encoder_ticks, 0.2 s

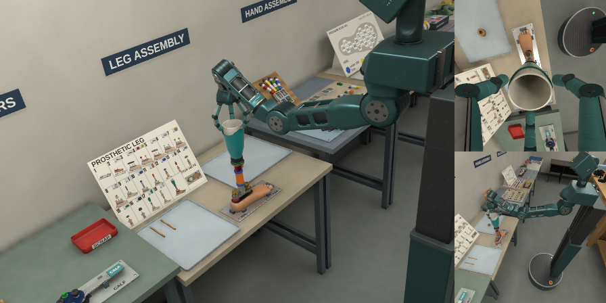R joints -7 66 62 -30 -99 -141, 680 15 403, 0 0 -100, -71 70 0, 85, tips 0 -51 152, 44 25 152, -45 26 152. Torso joints 715. Base. Camera -407 984 1119, 66 -56 -50, -70 -70 -14
1972,2797,2753,1701,922,438,85,0,-51,152,44,25,152,-45,26,152,715,0,0,2048

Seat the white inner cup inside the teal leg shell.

1967,2820,2752,1696,901,430,98,0,-59,152,51,29,152,-52,30,152,715,0,0,2048
